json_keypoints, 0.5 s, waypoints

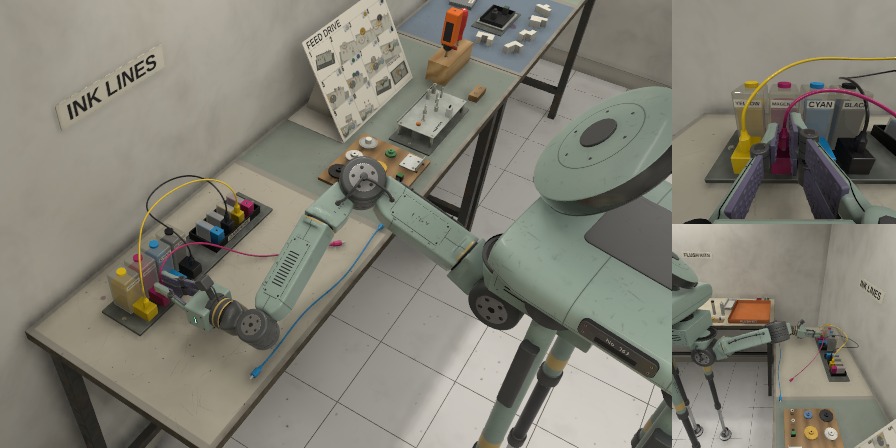R 773 422 66, 98 17 -14, 17 -98 1, 11. Base. Camera -79 922 1192, 45 -56 -70, -74 -67 6
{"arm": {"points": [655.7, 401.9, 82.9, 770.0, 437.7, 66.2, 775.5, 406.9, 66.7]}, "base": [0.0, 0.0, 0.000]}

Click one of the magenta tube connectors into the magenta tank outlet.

{"arm": {"points": [657.9, 402.2, 64.6, 772.0, 433.0, 41.3, 775.6, 413.3, 41.7]}, "base": [0.1, 0.0, 0.000]}
